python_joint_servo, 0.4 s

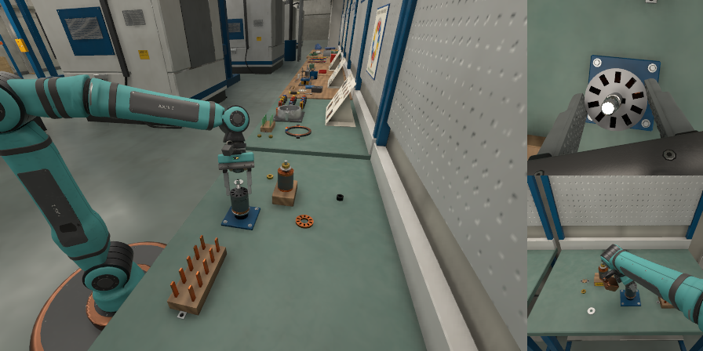R joints -44 -8 115 -25 80 -70, 472 272 113, 21 -36 -91, -86 -50 0, 58. Camera 829 -254 555, -38 76 -52, 90 43 -3
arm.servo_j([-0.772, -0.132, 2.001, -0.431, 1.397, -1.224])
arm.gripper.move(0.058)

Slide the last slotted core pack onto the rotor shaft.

arm.servo_j([-0.773, -0.133, 2.003, -0.431, 1.396, -1.223])
arm.gripper.move(0.074)
